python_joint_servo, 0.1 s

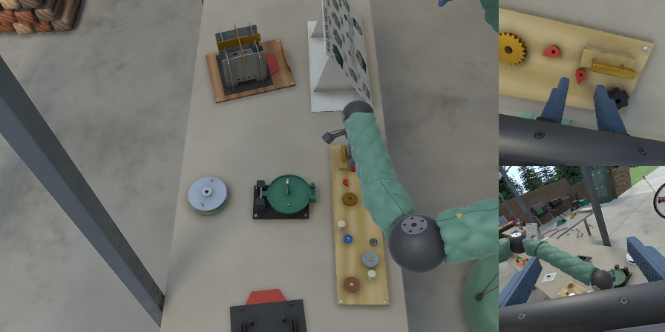R joints 33 26 -8 129 -103 65 -4, 688 -111 560, 44 89 -7, 89 -45 -12, 110. L joints 80 33 -104 95 79 -71 -96, 775 95 75, 0 0 -100, 31 -95 0, 33. Torso joints 861. Camera 589 1027 1484, 29 -48 -83, -92 -37 -10
right.servo_j([0.584, 0.446, -0.140, 2.252, -1.792, 1.128, -0.063])
right.gripper.move(0.110)
left.servo_j([1.394, 0.576, -1.823, 1.664, 1.373, -1.238, -1.682])
left.gripper.move(0.033)
torso.move(0.861)

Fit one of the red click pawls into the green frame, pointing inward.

right.servo_j([0.584, 0.446, -0.139, 2.253, -1.792, 1.128, -0.063])
left.servo_j([1.369, 0.569, -1.827, 1.645, 1.352, -1.220, -1.684])
